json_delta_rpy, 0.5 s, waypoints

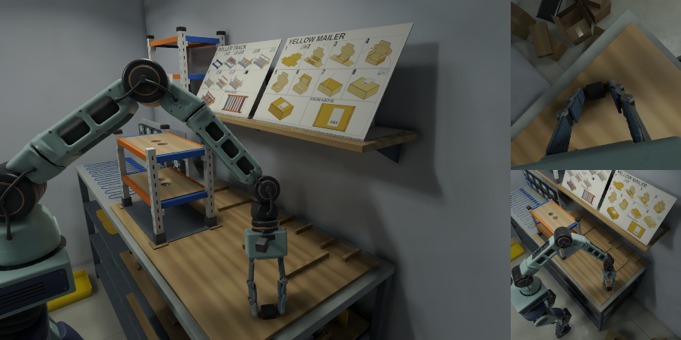R 460 -334 37, -15 -27 -95, -87 49 0, 52. Base. Camera 70 -777 568, 59 75 -30, 79 -62 1

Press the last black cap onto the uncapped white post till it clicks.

{"arm": {"position": {"x": 0.0, "y": 0.0, "z": 1.0}, "rotation": {"roll": 0.0, "pitch": -0.1, "yaw": 0.0}, "grip": 0.15}}
